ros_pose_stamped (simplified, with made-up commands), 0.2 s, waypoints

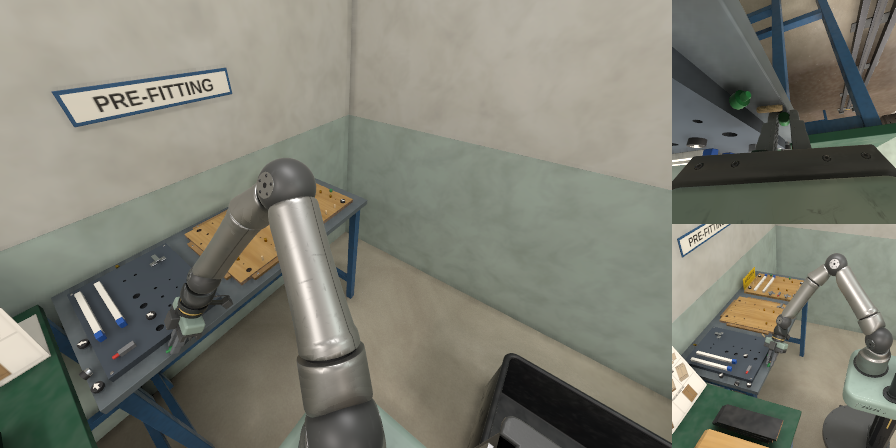R 519 108 -4, 13 58 -80, -98 22 0, 14. Base. Camera -14 84 673, 49 -60 -63, -78 -63 0
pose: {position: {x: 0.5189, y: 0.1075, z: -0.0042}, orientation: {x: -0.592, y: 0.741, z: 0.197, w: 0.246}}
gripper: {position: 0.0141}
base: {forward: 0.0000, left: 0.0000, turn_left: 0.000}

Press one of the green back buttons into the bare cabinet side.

pose: {position: {x: 0.5188, y: 0.1078, z: -0.0039}, orientation: {x: -0.592, y: 0.741, z: 0.197, w: 0.246}}
gripper: {position: 0.0004}
